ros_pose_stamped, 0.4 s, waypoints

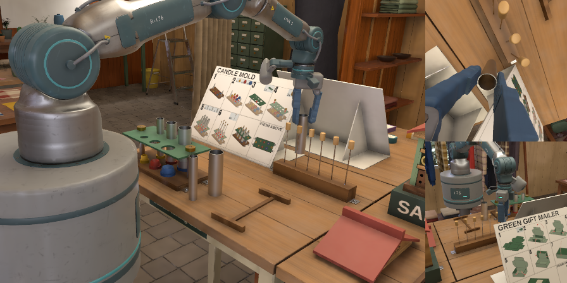R 724 295 166, 0 0 -100, -94 35 0, 31. Base. Camera 60 -791 522, 31 89 -33, 95 -32 3
pose: {position: {x: 0.7241, y: 0.2953, z: 0.1656}, orientation: {x: 0.571, y: -0.821, z: -0.001, w: 0.001}}
gripper: {position: 0.0307}
base: {forward: 0.0000, left: 0.0000, turn_left: 0.000}

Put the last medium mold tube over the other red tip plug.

pose: {position: {x: 0.6714, y: 0.3066, z: 0.2460}, orientation: {x: 0.571, y: -0.821, z: -0.001, w: 0.003}}
gripper: {position: 0.0000}
base: {forward: 0.0000, left: 0.0001, turn_left: 0.000}
